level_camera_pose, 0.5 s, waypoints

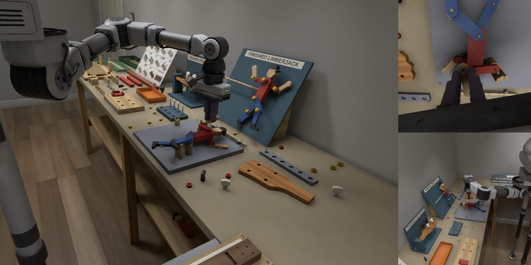R 55 322 804, 1 100 0, -74 1 67, 14. Base. Camera 440, 2 43 90, 100 -5 0
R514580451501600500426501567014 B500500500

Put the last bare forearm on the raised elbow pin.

R508583470501600500407501538000
